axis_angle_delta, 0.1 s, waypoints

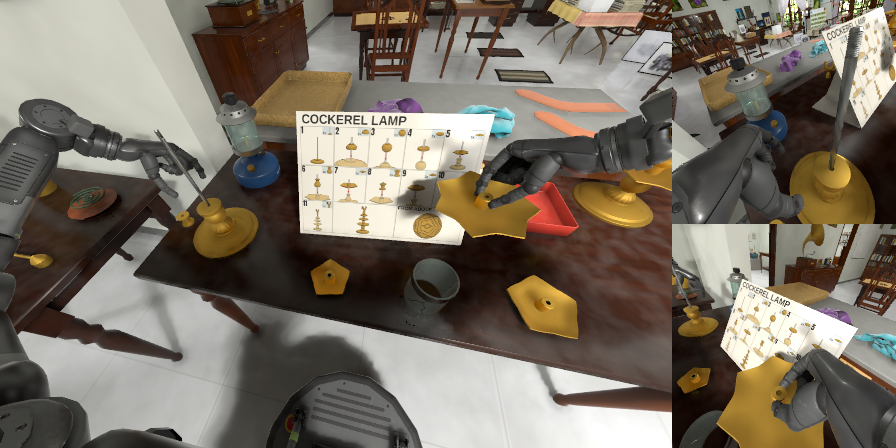R 505 -177 207, -25 43 -87, 87 50 -1, 8, tips 15 31 124, 15 63 125, 7 45 63, -10 42 56, -22 41 51. L 508 481 141, -14 -38 -91, -94 34 0, 43, tips 15 -7 124, 15 -87 125, 6 -43 74, -10 -41 66, -22 -39 60. Base. Camera 170 18 498, 60 16 -78, 21 -98 -4

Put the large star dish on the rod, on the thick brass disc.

right position: 1.4 9.8 3.9; rotation: 0.39 -0.19 0.90 0.4; gripper: 0.0; thumb: 0.4 2.4 -0.9; index: 0.4 -2.4 -1.0; middle: 0.0 0.0 0.0; ring: 0.0 0.0 0.0; little: 0.1 -0.1 0.0
left position: 0.0 0.1 -0.1; gripper: 4.3; thumb: 0.0 0.0 0.0; index: 0.0 0.0 0.0; middle: 0.0 0.0 0.0; ring: 0.0 0.0 0.0; little: 0.0 0.0 0.0
base: 0.0 0.0 0.0
